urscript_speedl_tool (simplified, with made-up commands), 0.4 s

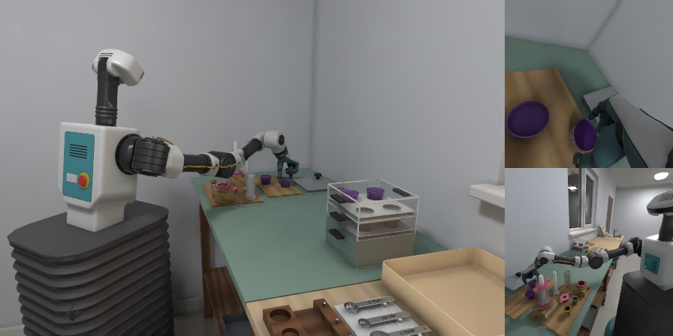R 149 475 1646, -1 100 0, 67 0 74, 42, tips 15 8 124, 15 85 126, 6 44 74, -10 40 66, -21 38 59. Base. Camera 521, 0 25 97, 100 1 0

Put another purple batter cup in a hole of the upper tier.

speedl(in_tool([0.000, 0.000, 0.000, 0.00, 0.00, 0.00]), a=5)
rq_move(162)
set_thumb([0.000, 0.012, 0.000])
set_index([0.000, -0.007, 0.000])
set_middle([0.000, 0.000, 0.000])
set_ring([0.000, 0.000, 0.000])
set_little([0.000, 0.000, 0.000])
set_base([0.000, 0.000, 0.000])
